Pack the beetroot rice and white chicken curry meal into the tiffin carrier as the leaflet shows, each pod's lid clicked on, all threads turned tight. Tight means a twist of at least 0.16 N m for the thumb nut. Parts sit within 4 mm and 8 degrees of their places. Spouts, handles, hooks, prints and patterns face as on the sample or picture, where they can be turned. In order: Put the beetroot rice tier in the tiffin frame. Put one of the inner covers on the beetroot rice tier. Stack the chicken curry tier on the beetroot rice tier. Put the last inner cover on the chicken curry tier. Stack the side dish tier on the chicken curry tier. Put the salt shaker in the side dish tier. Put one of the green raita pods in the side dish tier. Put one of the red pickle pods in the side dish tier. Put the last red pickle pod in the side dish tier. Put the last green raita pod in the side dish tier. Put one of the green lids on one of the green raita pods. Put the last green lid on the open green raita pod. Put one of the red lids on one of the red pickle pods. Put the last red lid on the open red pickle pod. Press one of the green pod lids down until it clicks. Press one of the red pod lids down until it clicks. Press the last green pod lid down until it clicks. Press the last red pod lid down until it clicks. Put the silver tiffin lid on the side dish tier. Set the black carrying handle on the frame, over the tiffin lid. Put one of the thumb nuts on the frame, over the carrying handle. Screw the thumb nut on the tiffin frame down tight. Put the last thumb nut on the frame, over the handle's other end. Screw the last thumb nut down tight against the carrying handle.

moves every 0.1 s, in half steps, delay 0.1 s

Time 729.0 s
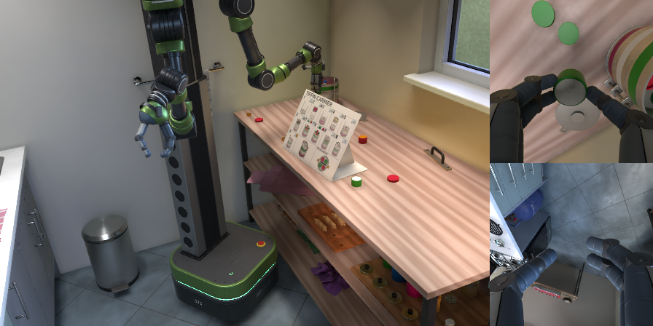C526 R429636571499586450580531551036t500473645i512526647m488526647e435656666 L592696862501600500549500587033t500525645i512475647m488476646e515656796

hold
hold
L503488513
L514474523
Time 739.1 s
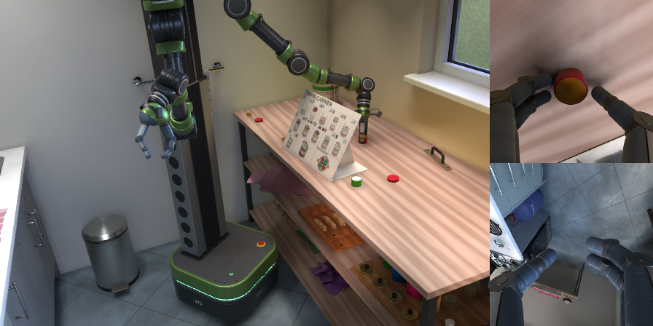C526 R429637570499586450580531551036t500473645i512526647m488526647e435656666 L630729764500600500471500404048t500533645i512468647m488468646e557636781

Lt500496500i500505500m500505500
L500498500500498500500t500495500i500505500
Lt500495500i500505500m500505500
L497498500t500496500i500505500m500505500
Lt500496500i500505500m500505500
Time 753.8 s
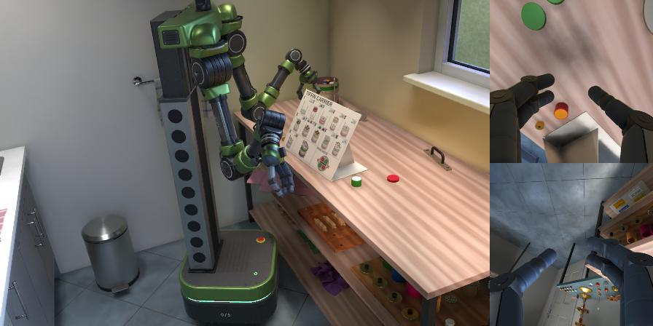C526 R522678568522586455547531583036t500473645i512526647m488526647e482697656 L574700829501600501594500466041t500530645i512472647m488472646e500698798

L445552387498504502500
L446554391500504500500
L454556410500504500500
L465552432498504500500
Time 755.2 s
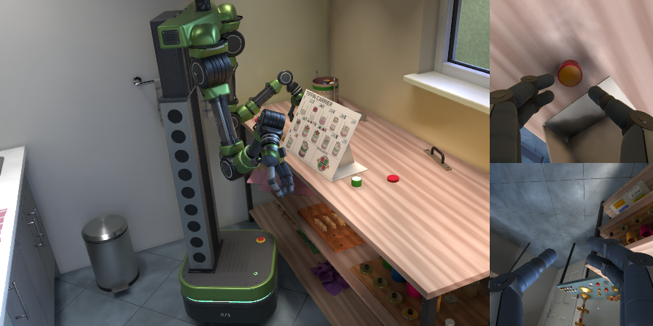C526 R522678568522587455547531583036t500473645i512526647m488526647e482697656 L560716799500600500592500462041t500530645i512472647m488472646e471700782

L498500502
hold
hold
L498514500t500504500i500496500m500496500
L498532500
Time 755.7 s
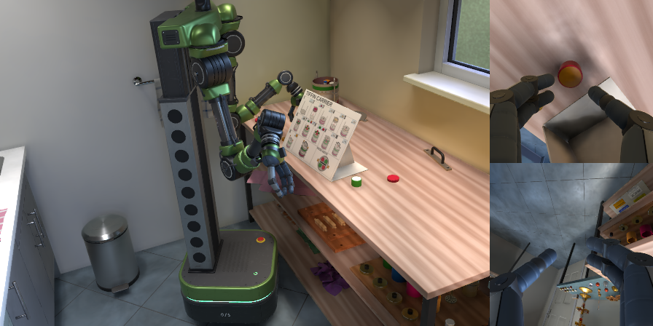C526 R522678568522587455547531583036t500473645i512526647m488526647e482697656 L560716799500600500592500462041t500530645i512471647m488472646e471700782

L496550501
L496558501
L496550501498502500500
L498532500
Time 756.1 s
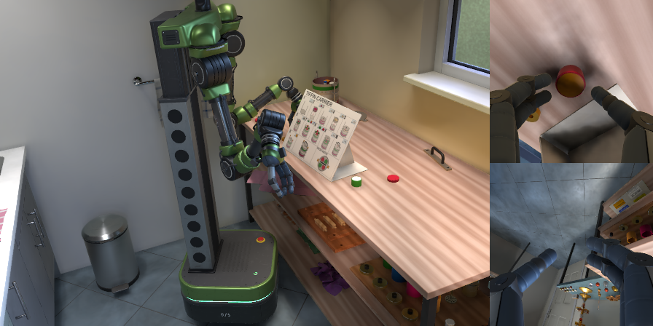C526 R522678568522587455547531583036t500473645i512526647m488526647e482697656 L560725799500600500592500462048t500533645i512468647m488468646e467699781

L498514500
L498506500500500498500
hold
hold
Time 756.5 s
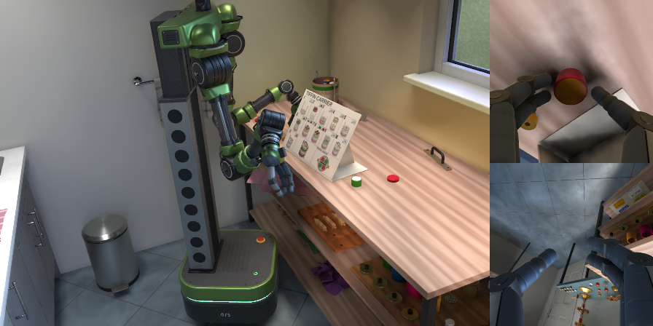C526 R522678568522587455547531583036t500473645i512526647m488526647e482697656 L560728799500600499592500461048t500533645i512468647m488468646e466699781

hold
Lt500495500i500505500m500505500
hold
Li500505500
Lt500496500i500505500m500505500
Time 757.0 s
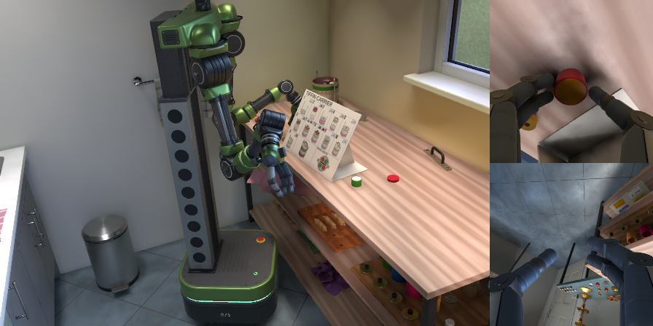C526 R522678568522587455547531583036t500473645i512526647m488526647e482697656 L560728799500600499592500461041t500529645i512472647m488472646e466699780

Lt500496500i500505500m500505500
Lt500496500i500505500
Lt500499500i500501500m500501500
L498496500t500494498i500505498m500504499
L498482500t500487496i500509497m500509497
L501462504t500483494i500513496m500512496
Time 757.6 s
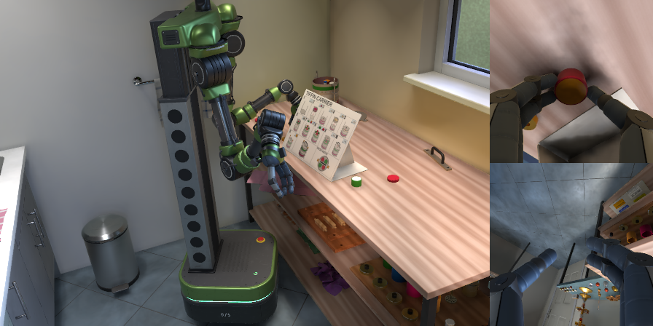C526 R522678568522587455547531583036t500473645i512526647m488526647e482697656 L560728799500600499592500461035t500527645i512475647m488475647e466699780

L508440519t500485495
L516426535t500485495i500513496m500512497
L527418560
L538414580
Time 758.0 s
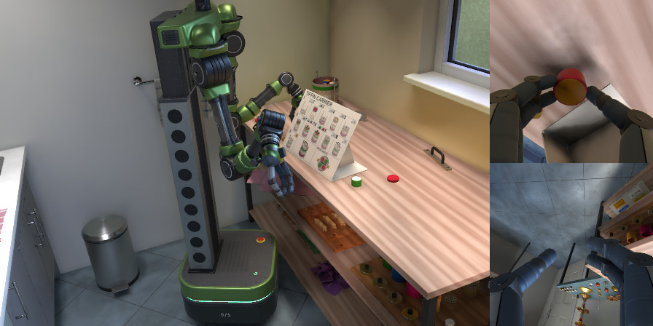C526 R522678568522587455547531583036t500473645i512526647m488526647e482697656 L562717803501600499592499461033t500525644i512475646m488476646e471700782

L545416595500502502500
L546420601
L547424604500502500500
L547428606500502500500
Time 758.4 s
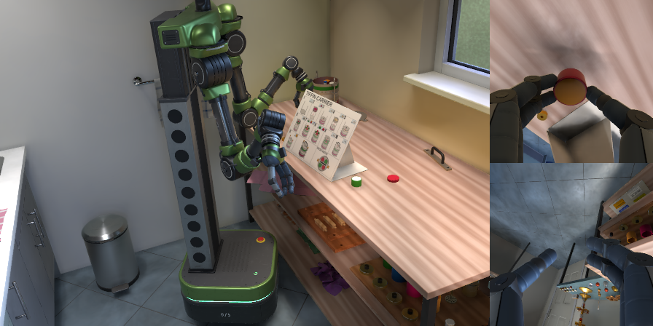C526 R522678568522587455547531583036t500473645i512526647m488526647e482697656 L569705817500600499592500460033t500525644i512475646m488476646e492700791

L550430608
L552434610
L552438611502502500500
L552444611
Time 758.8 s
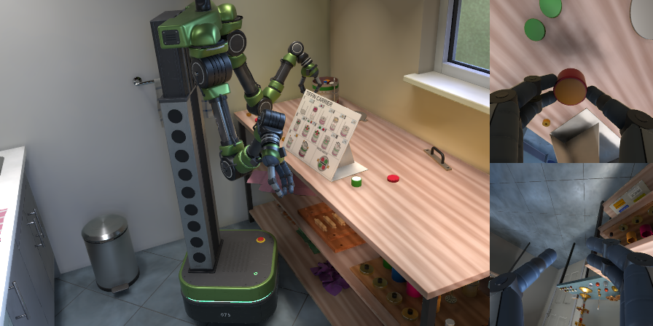C526 R522678568522586455547531583036t500473645i512526647m488526647e482697656 L579691838500600499591500460033t500525644i512475646m488476646e510694806

L553448613
L553452615
L554460617500502498500
L556468617
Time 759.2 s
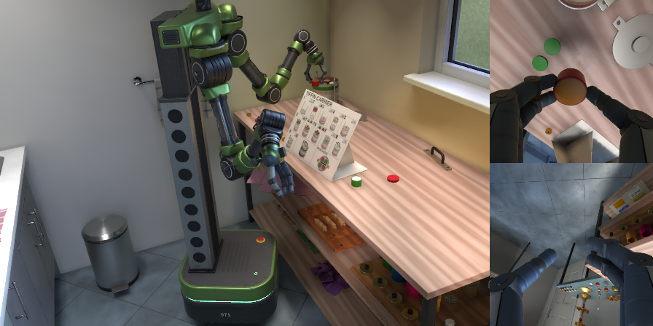C526 R522678568522586455547531583036t500473645i512526647m488526647e482697656 L590682859499600499591500459033t500525644i512475646m488476646e523683822

L556484619
L556502617502502500500
L549536606
L541566587
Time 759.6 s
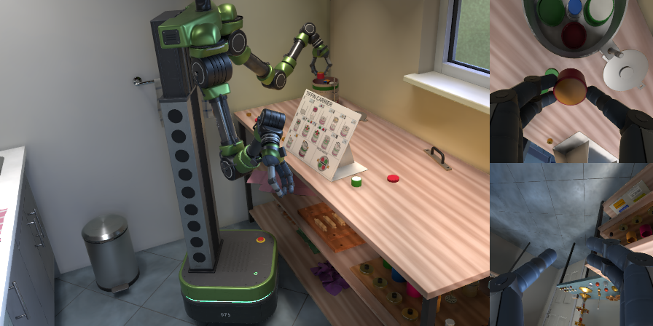C526 R522678568522586455547531583036t500473645i512526647m488526647e482697656 L600680881499600498590500457033t500525644i512475646m488476646e531670835

L526584556
L515582530
L504556509
hold
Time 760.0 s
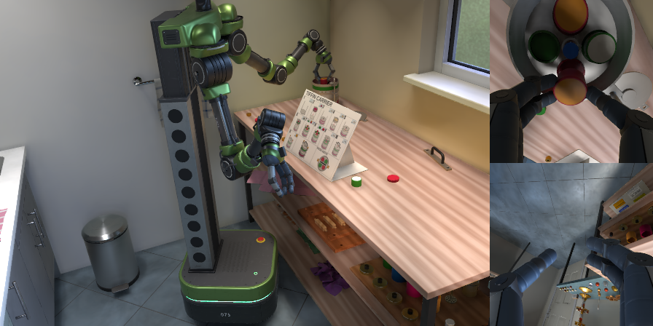C526 R522678568522586455547531583036t500473645i512526647m488526647e482697656 L605694891499600499590500457033t500525644i512475646m488476646e533664840

L498506498502502498500
hold
hold
L499506496
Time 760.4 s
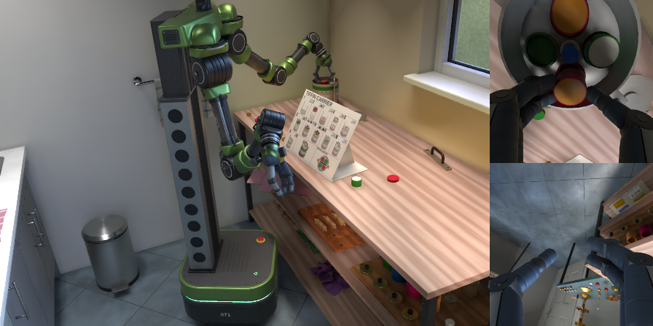C526 R522678568522586455547531583036t500473645i512526647m488526647e482697656 L605696891500600499590500456033t500525644i512475646m488476646e532665839

L499514496500498502500
L499522496
L498524498
L498522498500500502500
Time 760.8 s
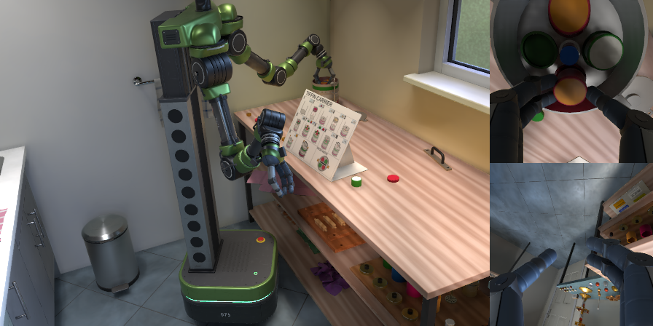C526 R522678568522586455547531583036t500473645i512526647m488526647e482697656 L605699891499600499590501457033t500525644i512475646m488476646e532666839

L498516498
L498508498
hold
hold
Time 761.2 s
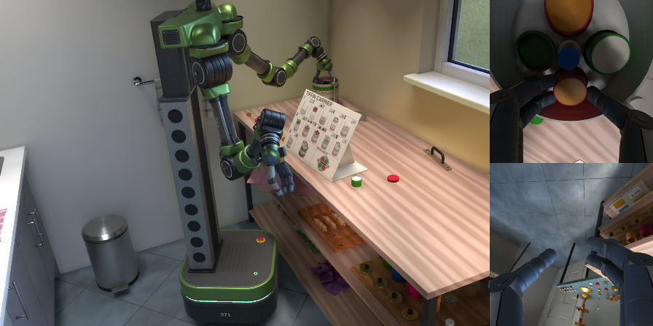C526 R522678568522586455547531583036t500473645i512526647m488526647e482697656 L605702890498600499590501457033t500525644i512475646m488476646e532667838

Lt500489497i500510497m500510497
Lt500496499i500504499m500503499
R498500498500498500500 Lt500501500i500499500m500499500
R498500502 L498496498t500502500i500498500m500498500
R509504512502494502500 L498486498t500502500i500498500m500498500
R522508528504490501500 L498470498
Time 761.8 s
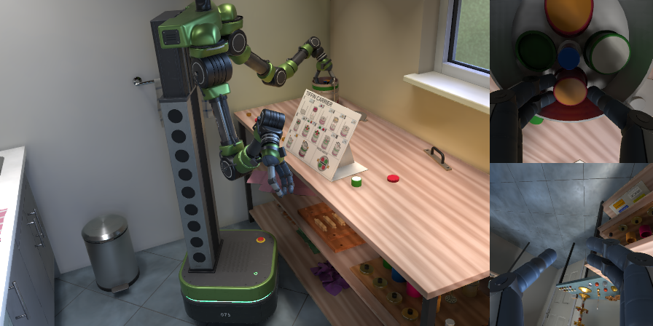C526 R522678569523587455546531583036t500473645i512526647m488526647e482697657 L605702890498600500590502457037t500527645i512473646m488474646e532667838

R541516550507478505500 L494450499502498498500
R558522571509468506500 L485432499503494495500i500499500m500498500
R572528589512462508500 L461426498508486488500
R578530596512458508500 L432424498511480483500t500501501
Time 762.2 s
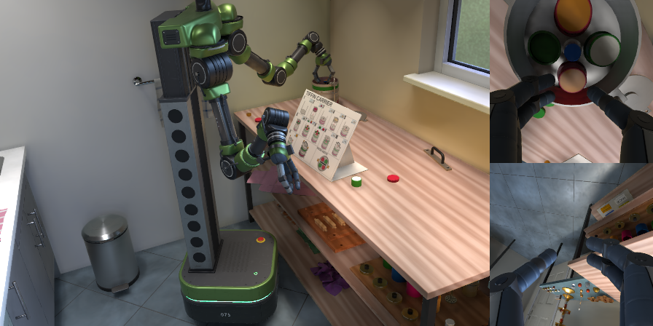C526 R531681579526589462533529590036t500473645i512526647m488526647e482698660 L604693891500600501591500459039t500528645i512472646m488472646e532666839

R580532597512456510500 L401432497514474479500
R580530597512456510500 L382440494515470476500t500501501
R580532597513456512500 L370452493517468476500t500501500
R583534599511456512500 L366460494520468477500
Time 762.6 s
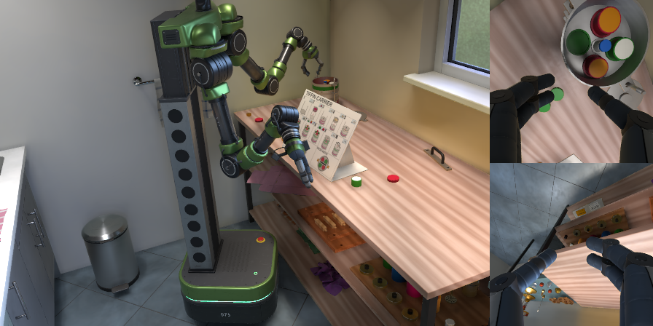C526 R546687597528593476506523597036t500473645i512526647m488526647e482699665 L587681890513599511596490474041t500529646i512472646m488472646e521676835

R583534599509456512500 L364470494522468479500
R584534599509456512500 L364478494522468481500
R582534597509456512500 L362488495522468481500
R582534597507458513500 L366498496523470483500
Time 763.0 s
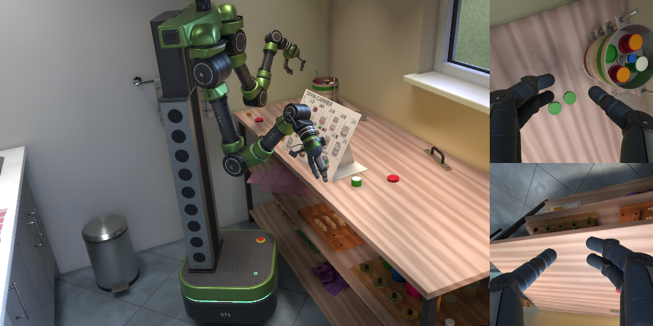C526 R561693615524596488478517596036t500473645i512526647m488526647e484699668 L563676890522593528597479491041t500530645i512472646m488472646e506688826

R583534599505456513500 L389512495519474486500
R583536599505456513500 L419522495516478490500
R583538599503456516500 L454518497
R584538598503458516500 L480510500506494499500
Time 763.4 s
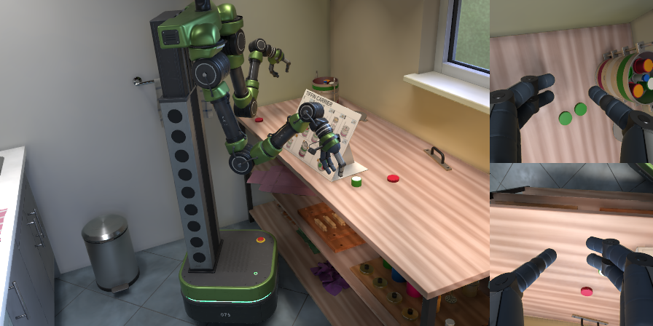C526 R576700633517598497451511587036t500473645i512526647m488526647e489698670 L545678890525587542596471503041t500530645i512472646m488472646e492696812

R583540599501458514500
R583542599501456514500
R580546595499456515500 L498498498
R575550590499458515500
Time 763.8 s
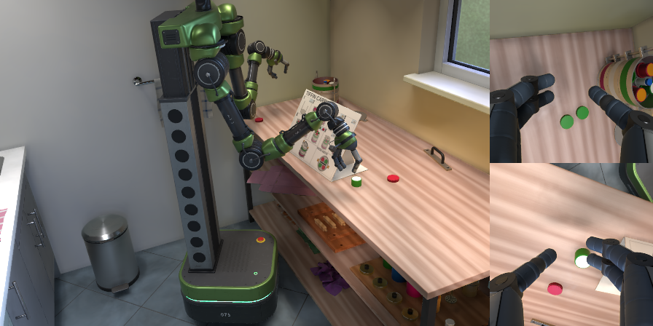C526 R591707652507600500429505570036t500473645i512526647m488526647e498695672 L543679890525586544596471504041t500530645i512472646m488472646e491697809

R561548575498464511500
R544542554499472506500
R525526529501484504500
R508512510
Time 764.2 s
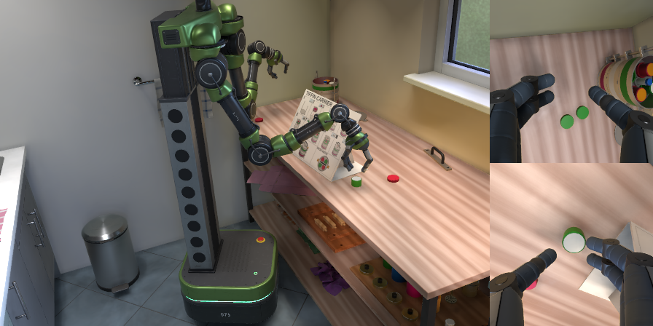C526 R602716664500600500416500554036t500473645i512526647m488526647e506692675 L543679890525587544596471504041t500530645i512472646m488472646e491697809

hold
R498500498500500498500
hold
hold
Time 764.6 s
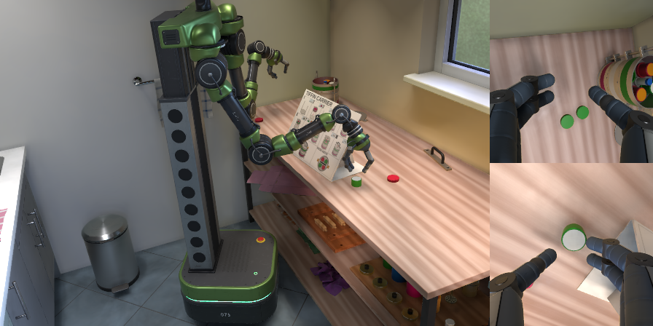C526 R602717665500600500415500553036t500473645i512526647m488526647e507692676 L543679890525587544596471504041t500530645i512472646m488472646e491697809

R498498498
hold
R497498497 L497498497
R499498494
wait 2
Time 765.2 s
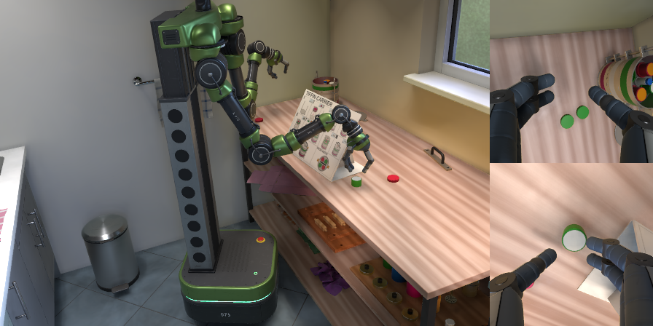C526 R602717665500600500415500553036t500473645i512526647m488526647e506692676 L543679890525587544596471504041t500530645i512472646m488472646e491697809

R498500498
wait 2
R496514501t500494500i500506500m500506500
R495530503
R495548505
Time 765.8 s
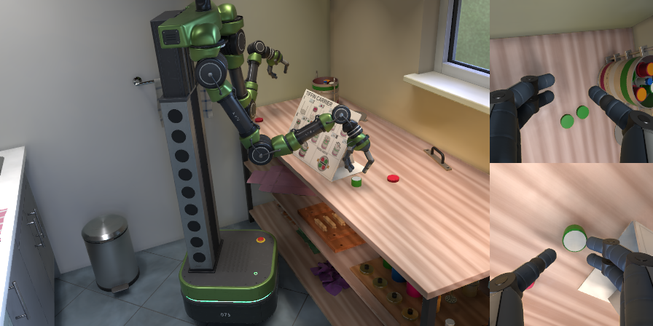C526 R602717665500600500415500553038t500472646i512527647m488527647e506692676 L543679890525587544596471504041t500530645i512472646m488472646e491697809

R495556505
R495548503t500499500
R496532501
R498514498
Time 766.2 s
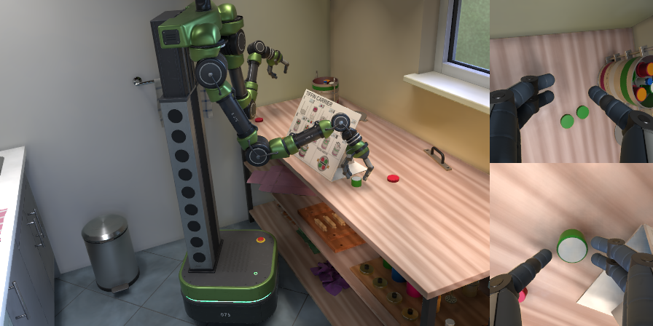C526 R602726666500600500415500553048t500467646i512532647m488532647e503693676 L543679890525587544596471504041t500530645i512472646m488472646e491697809

hold
hold
hold
R498498498500498500500t500505500i500494500m500494500
hold
